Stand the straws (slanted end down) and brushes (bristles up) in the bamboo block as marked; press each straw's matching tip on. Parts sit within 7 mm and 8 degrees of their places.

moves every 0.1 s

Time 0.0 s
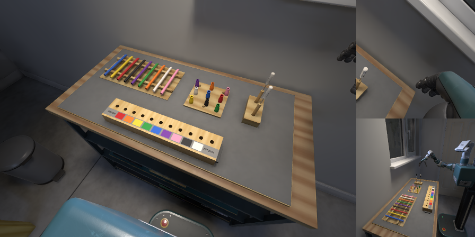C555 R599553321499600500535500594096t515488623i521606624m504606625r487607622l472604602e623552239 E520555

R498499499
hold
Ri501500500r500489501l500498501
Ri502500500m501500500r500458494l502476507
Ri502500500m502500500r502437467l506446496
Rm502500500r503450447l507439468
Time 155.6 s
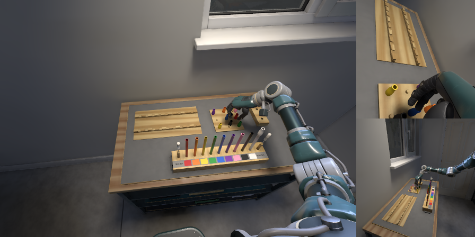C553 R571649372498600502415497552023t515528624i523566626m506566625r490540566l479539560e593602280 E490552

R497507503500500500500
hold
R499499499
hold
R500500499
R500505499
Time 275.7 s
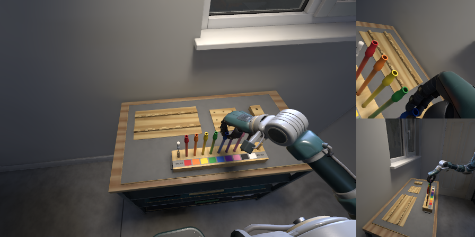C553 R548620329493599512444486582003t515537624i524555626m505556625r490542556l478542551e614595241 E490552

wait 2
R499502499t500505499i499497499m500497499
Rt500499500i500499500m500499500
R498503499i500501500m500501500
Rt500499500i500502500m500502500
R499501500t500499500i500503500m500503500
R499500500t500498500i500503500m500503500
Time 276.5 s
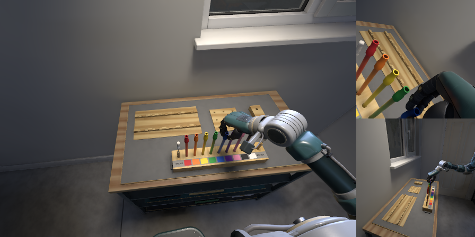C553 R547621329493599512444486582007t515535624i524557626m505558626r490542556l478542551e613595240 E490552

R498500500t500497500i500503500m500503500
R498499500t500499500i500504500r500499502l500499501
Rr500499504l500498503
Ri500501500m501500500l501498505
Rr500499506l500499504
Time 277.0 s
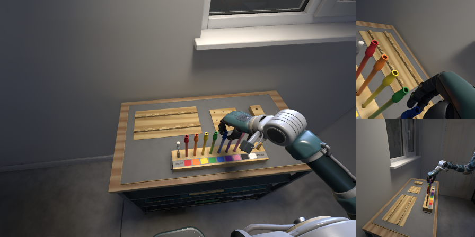C553 R547621329493599512444486582013t515533624i524562626m506561626r490541559l478540554e613595241 E490552

Rl500501503
Rt500498500i500501500m500501500r500499505l500500502
Rt500496500i500504500m500504500r500500502
R499498499t500496500r500500502
R498491500497500499500l501500501
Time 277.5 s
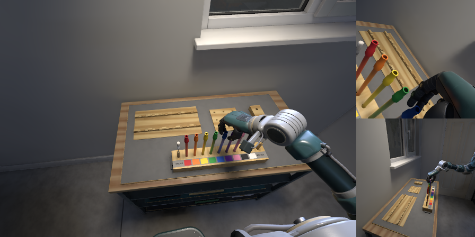C553 R547621329493599512444486582019t515530624i524564626m506564626r490540565l478540558e613595241 E490552

R498482501494501497500
R507480504492503496500l501500501
R518485506492506496500l500499501
R520497505494506496500
R513509502497505498500
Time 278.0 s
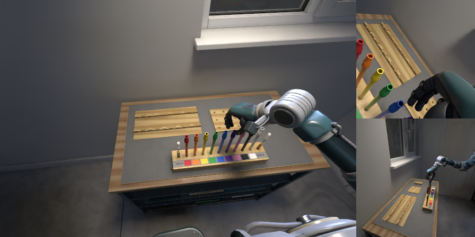C553 R553614331499600500449500586021t515529624i524565626m506565626r490540566l478539559e617587250 E490552

R506515500499503499500
R501515499
R499510500
hold
hold
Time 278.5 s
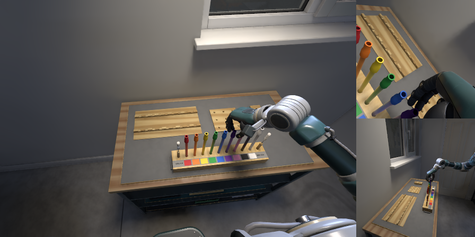C553 R555620331500600498452501588021t515529624i524565626m506565626r490540566l478539559e616589248 E490552

hold
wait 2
R499499498t500504500i500494500m500495500
Rt500505500m500494500
Ri500493499
Rt500504500i500493499m500494499
